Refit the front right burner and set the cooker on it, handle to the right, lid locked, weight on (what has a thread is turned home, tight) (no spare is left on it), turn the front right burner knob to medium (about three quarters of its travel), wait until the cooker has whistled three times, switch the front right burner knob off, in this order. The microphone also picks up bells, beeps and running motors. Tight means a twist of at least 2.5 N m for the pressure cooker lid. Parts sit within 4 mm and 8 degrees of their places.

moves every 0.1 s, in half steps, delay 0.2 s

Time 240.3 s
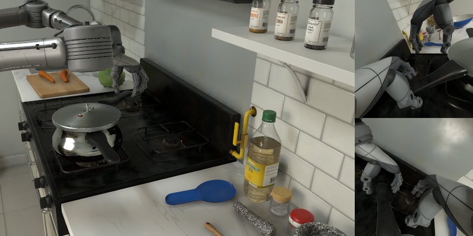C523 R464606558499599512588495547064t512511634i525591635m506591635r489592631e453547449 L457619583492597478407500536063t512489634i525409635m507409635r489409632e357556639

R521494489495464496500e495492474 L482500464513500494500
R521494489496462498500 L482500464511500495500
R521492489494462499500 L482498464511500495500
R520492490493462497500 L482498464511500495500
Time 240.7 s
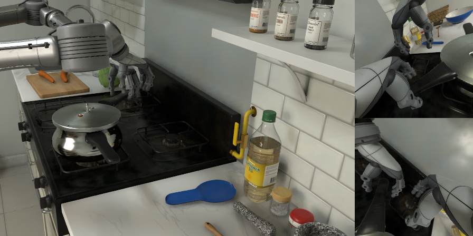C523 R470605555499600506568496573064t512511634i525591635m506591635r489592631e452545443 L453619575496599488407501536063t512489634i525409635m507409635r489409632e358554639

R521492492495462496500 L481500462511500495500
R517492496496462498500 L481500462511500495500
R512494504496462498500 L482500464511500495500
R507498515496462498500 L483500466512500497500
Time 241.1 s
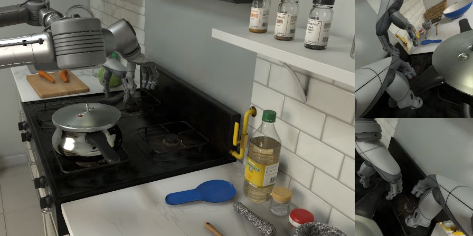C523 R474604553499600502548498588064t512511634i525591635m506591635r489592631e451542441 L450619568499600496407501536063t512489634i525409635m507409635r489409632e360555637

R502500525499462498500 L484500468512500497500
R499500532499462498500 L488498477
R496502538499462498500
R495502541499462498500
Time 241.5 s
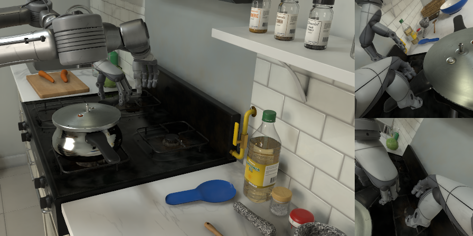C523 R476604558500600500517500599064t512511634i525591635m506591635r489592631e452542447 L447620561502600505407500536063t512489634i525409635m507409635r489409632e364555634

R493504540500462500500
R493504540500462500500e506526561
R494504539502462499500e504526566
R494502539502462499500
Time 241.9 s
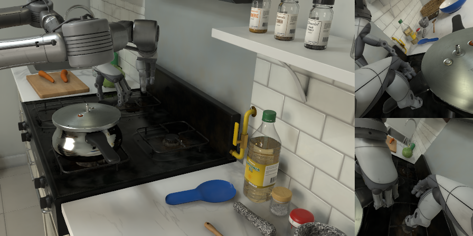C523 R476605565499600500492500600064t512511634i525591635m506591635r489592631e454547458 L447620561502600504407500536063t512489634i525409635m507409635r489409632e364555634

R494502539500462500500
R493504538499462498500
R490506537499462498500
R486504533501462497500
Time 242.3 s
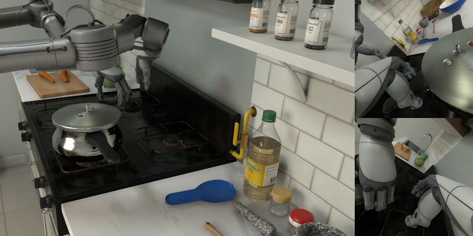C523 R475606574499600500464500593064t512511634i525591635m506591635r489592631e453552473 L447620561502600504407500536063t512489634i525409635m507409635r489409632e364555634

R478504526502462499500
R471506518502462499500
R464508511501462497500e487508554
R459508510501462497500
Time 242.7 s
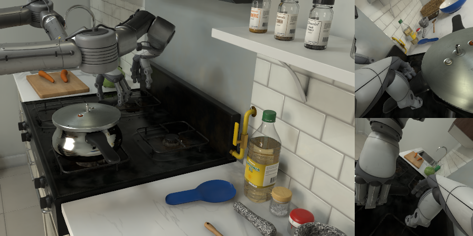C523 R471608582500600501435499576064t512511634i525591635m506591635r489592631e451557486 L447620561502600504407500536063t512489634i525409635m507409635r489409632e364555634

R456508509502462499500
R458508508502462499500
R459508507501462497500
R462510503502468499500
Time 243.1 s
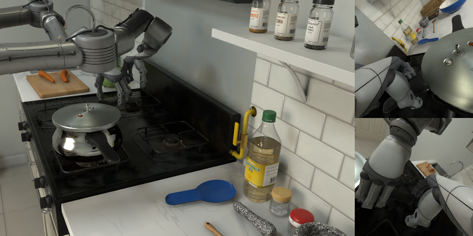C523 R464610584501600502418499557064t512511634i525591635m506591635r489592631e449559493 L447620561502600504407500536063t512489634i525409635m507409635r489409632e364555634

R468512499500476500500
R480508494500484500500
R490502495
L498500497502500499500
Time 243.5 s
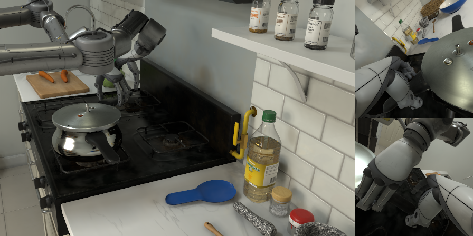C523 R456613584501600503407500537064t512511634i525591635m506591635r489592631e447561497 L447620561502600504407500536063t512489634i525409635m507409635r489409632e364555634

hold
hold
hold
hold
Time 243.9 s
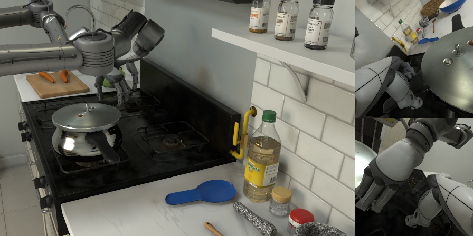C523 R456613584501600503407500537064t512511634i525591635m506591635r489592631e447561497 L447620561502600505407500536063t512489634i525409635m507409635r489409632e364555634

hold
R497498499 L497498499
hold
R496498498
R496498498
hold
R496502498t500503500i500498500m500498500r500498500 Lt500499500i500502500m500502500r500502500
R498518497t501506500i500495500m500495500r500495500 L499500498t501496500i500505500m500505500r500505500
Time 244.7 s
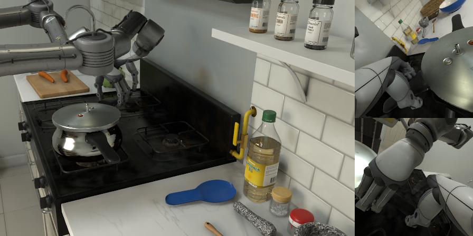C523 R456613585501600503407500537064t512511634i525591635m506591635r489592631e447561497 L447620561502600505407500536063t512489634i525409635m507409635r489409632e364555634

R498532497r500495500e495516508 L501500497
R498534497t500501500i500499500m500499500r500496500 L502500496t500500499i500501500m499500500
R496526498t500509499i499495499m500498499 Lt500492499i500504500m500502500
Rt500501500i500498500m500498500 Lt500499500i500501500m500501500
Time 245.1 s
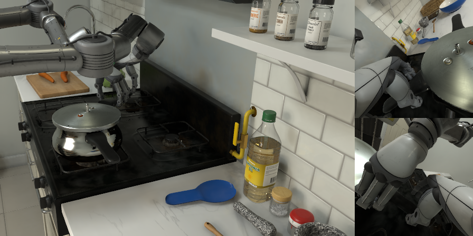C523 R456617585501600503407500536055t513516634i525587636m506586635r489587631e447563497 L447620561502600505407500536056t513486634i525414635m507413635r489413632e364554634

R498500497t500505500i500496500 Lt500495500i500504500m500502500
Rt501514498i500492499m500495500r500494500 Lt500500501i500502500m500502500r500502500
Rt500502500i500497500m500498500r500497500 Lt501496500i500505500m500505500r500505500
Rt499497500i500496500m500496500r500495500 Lt501496500i500505500m500505500r500505500
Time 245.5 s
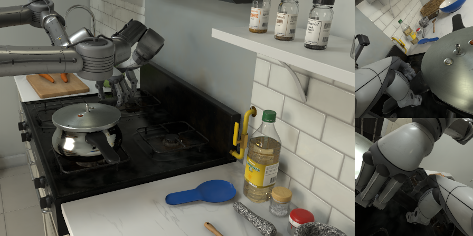C523 R456620584501600503407500537043t514523634i525581635m506584635r489584631e447565497 L447620561502600505407500536050t513482634i525417636m507415635r489414632e364555634

Rt499494501i500497501m500496501r500495500 Lt500500499i500505500m500505500r500505500
Lt500501500i500501500m500505500r500506500
Ri500496500m500495500r500495500 Lm500505500r500506500
Ri500494500m500494500r500495500 Lm500505500r500506500
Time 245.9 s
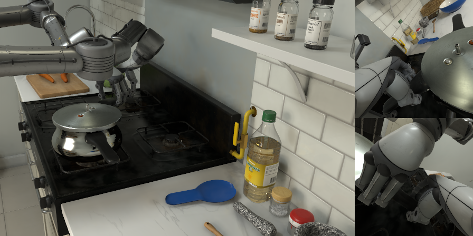C523 R456620584501600504407500537041t514520634i525577635m506579636r489578631e447565497 L447620561502600505407500536045t513482634i525421636m507420635r489420632e364555634

Rm500494500r500495500 Lt500498500i500502500m500500499
Ri500500499m500498500r500495500 Lt502479496i499512497m500505498r500504499
Rt501518497i499491497m500496498r500496500 Lt504463489i498521494m500510496r500506498
Rt503534490i498483494m500492496 Lt505454483i498526491m499514495r500508497
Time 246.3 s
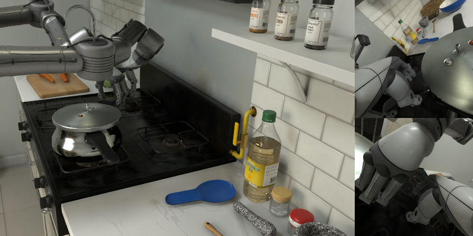C523 R456620584501600504407500537037t513520634i525573636m506574636r489572631e447565497 L448620561502600505407500536044t513482634i525421636m507423635r489425632e364555634

Rt505544482i497476491m500488495r500494498 Lt505455484i498525492m499513496
Rt504542483i498476491m500488495r500492498 Lt505455483i498526492m499514496
Rt505542483i498473491m500485495 Lt505455483r500507498
Rt504542483 Lt505455483
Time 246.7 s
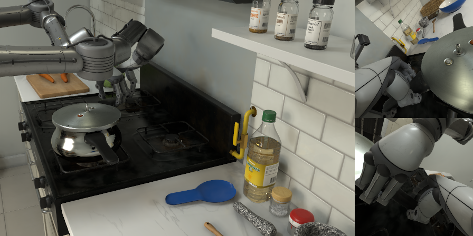C523 R456620584501600504407500536030t515526633i524572635m506573635r489570631e447565497 L447620561502600505407500536040t514479634i525423635m506424635r489425631e364555634

Rt505542482i496474490m499486495 Lt505455483
Rt505543482 Lt505455483
Rt505543482r500493498 Lt505455483
Rt505543482 Lt505455483
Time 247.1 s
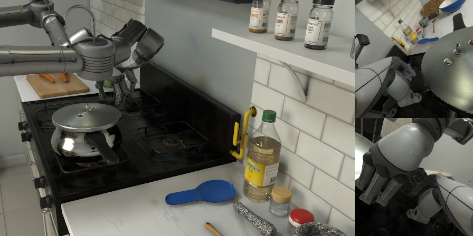C523 R456620584501600503407500537030t514526634i524571635m506572635r489569631e447565496 L447620561502600505407500536039t514479634i525423635m506424635r489425631e364555634

Rt505543482 Lt504455483
Rt505543482 L499496498t504455483
Rt505543482 L499492498t504455483
R497496499t504543482 L498488497t504455483
R498492497t504543482 L498484497t504455483
R501490494500504500500t504543482 L500480496500504500500t504455483
R507492493500506500500t504543482 L501480494500508500500t504455483
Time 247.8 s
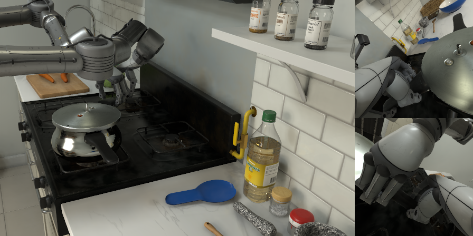C523 R456620584501600503407500536030t514525634i524571635m506572635r489569631e447564496 L448620561502600505407500536040t514479634i525423635m506424635r489425631e364554634

R514496489500512500500t504543482 L506484491499512498500t504455483
R523498483500516500500t504543482 L511486488499516498500t504455483
R534500476500522500500t504543482 L518482484500520500500t504455482m500514495
R543502468500526500500t504543482 L523482480500526500500t504455482
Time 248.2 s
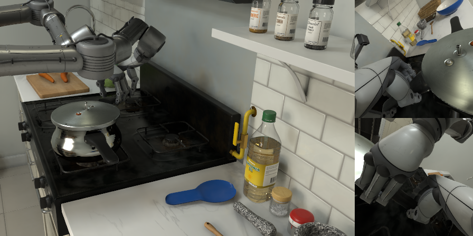C523 R460618582502600503410500544030t514525634i524571635m506572635r489569631e448563493 L449618560503600504410500544040t514479634i525423635m506424635r489425631e365553633

R548502460500530500500t504543482e513498461 L526488474502530499500t504455482
R550502456500534500500t504543482r500493498e514494451 L527490471502532499500t504455483
R550502452500536500500t504543482 L526490469500534500500t504455483
R547504447500536500500t504543481m500488495 L524488468499536498500t504455483
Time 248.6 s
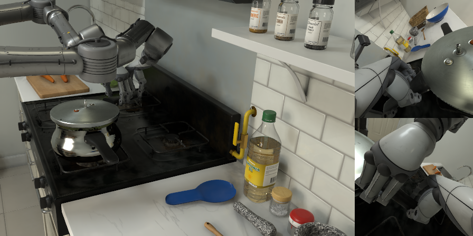C523 R469618576502600503420500560030t514525634i524571635m506572635r489569631e452562483 L455617556503600504420500560039t514479634i526423635m507424635r489425631e370549628

R543504441500536500500t504543481 L523490466499536498500t504455482
R542502440500536500500t504543481 L522490464502534499500t504455482e535508459
R538504437500536500500t503544482 L520490464502534499500t504455482e537514455
R532504435500536500500t503543482e504494431 L516490461502536499500t504455483e536526456
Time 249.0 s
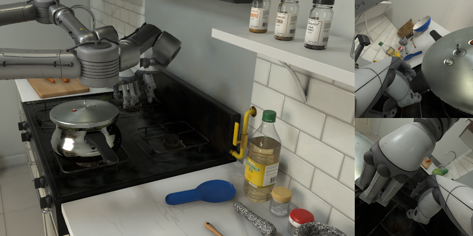C523 R480618565503600502439500579030t514525634i524571635m507571635r489569631e455561467 L461617549504600503439500579040t514479634i526423635m507424635r489425631e377549620

R528502432500534500500t503543482e500490429 L511490462501536497500t504455483e534530457
R522502431500534500500t503544482e497492428 L511490462499534498500t504455483e534528452
R518504432501536502500t503544482e494492428 L509490461500534500500t504455483e532528446
R514504429501536502500t503544482 L506490461502536499500t504455483e533522443
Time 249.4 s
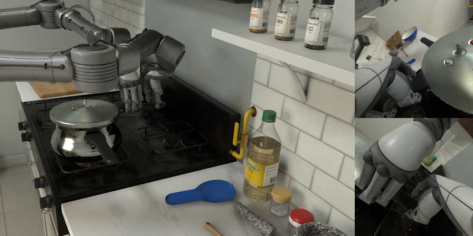C523 R488618551504600501461500592030t514525634i524571635m507571635r489568631e455558450 L465617540505600502461500592040t514479634i526423635m507424635r489425631e384555611

R510502427500536500500t503544482 L502490458502536499500t504455483
R505502426500536500500t503544482 L499490458499536498500t504455483
R499502427500534500500t503543482 L495490458499534498500t504455483
R494504428500534500500t503543482 L494490461500534500500t504455483
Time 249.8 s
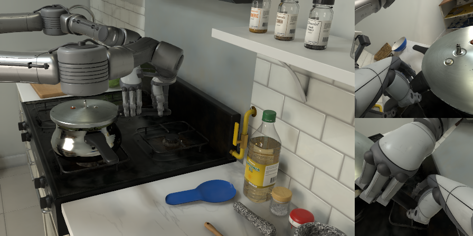C523 R492618535504600501487500599030t514525634i524570635m507571635r489568631e451554433 L467617531505600501487500599040t514479634i526423635m507424635r489425631e390559600

R490504433500532500500t503543482 L491490463502532499500t504455483
R488504437500530500500t503543482 L490490466502530499500t504455482
R486502445498526501500t503543482 L491490470500526500500t504455482
R484504453498524501500t502543482 L488490474500522500500t504455482
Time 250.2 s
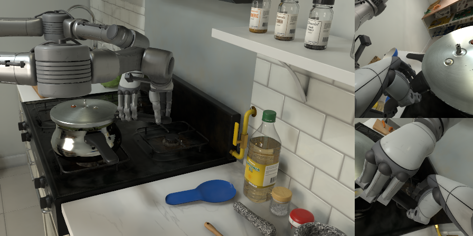C523 R491618520504600500512500599030t514525634i524571635m507571635r489568631e445550418 L467617522505600499512500599040t514479634i526423635m507424635r489425631e394562589

R485504462500520500500t502543482m499488496 L487490480500518500500t504455482
R485504469501516502500t502543482 L488490484500516500500t504455482
R488504477501512502500t502543482 L491490489501512497500t504455482i497527491e506496472
R490504485500506500500t502543482 L493490493501506497500t503455482e504494476
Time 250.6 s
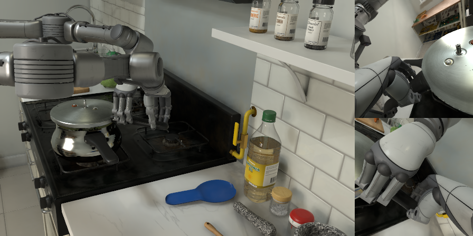C523 R489618511504600499528500596030t514525634i524571635m506571635r489568631e440548410 L465617517505600498528501596040t514479634i526423635m507424635r489425631e396562581

Rt502543482 L494490499500502500500t503455482e504496483
Rt502543482 L494492502t503455482e503496486
Rt502543482 Lt503455482e502496489
R497500499500502500500t502543482 Lt503455482
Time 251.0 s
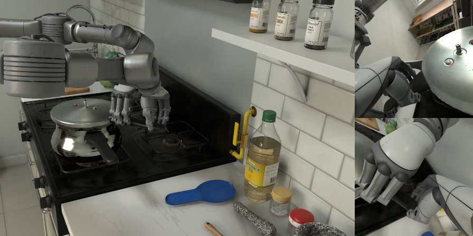C523 R488618508504600499532500595030t514525634i524571635m506571635r489568631e439549408 L465617515505600498532500595040t514479634i526423635m507424635r489425631e397562579

Rt502543482 Lt503455482
Rt502543482 Lt503455482
Rt501543482r500493497 Lt503455482
Rt501543482 Lt503455482
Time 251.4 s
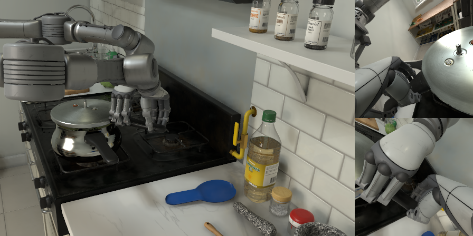C523 R488618508504600499533499595030t514525634i524571635m506571635r489568631e439548408 L465617515505600498532500595040t514479634i526423635m507424635r489425631e397561579

R494504499t501543482 L496490500t503455482
R493504493500504500500t501543482r501494498 L493490497499504498500t503455482
R489506486500506500500t501543482 L491492494499508498500t503455482r500507499
R487506480498510501500t501543482 L489494490502510499500t503455482
R485508476498512501500t501543482 L489496486502510499500t503455482m499515494
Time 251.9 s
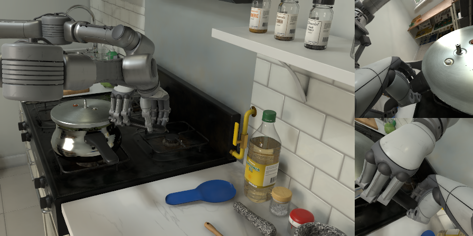C523 R488618507504600499535499594030t514525634i524571635m506571635r489568631e438548406 L465617515505600497535501594039t514479634i526423635m507424635r489425631e397562578

R484508475500512500500t501543482e489498483 L489496486500512500500t503455482r500508498
R482508476500512500500t501543482e489494486 L487496487500512500500t503455482
R482508476500514500500t501543482e489498486 L487494487500512500500t503455482
R482508479500512500500t500543482e489508483 L486494490500512500500t503455482
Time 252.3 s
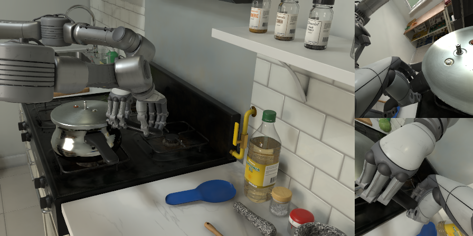C523 R486619501504600499543500590030t514525634i524571635m506571635r489568631e435547402 L463618511505600497543500590039t514479634i526423635m507424635r489425632e397562574

R485506481500510500500t500543482e491506487 L490494492502510499500t503455482
R487506487500508500500t500543482 L490496492502506499500t503455482
Rt500543482 L492492498t503455482
R493502500t500543482 Lt503455482
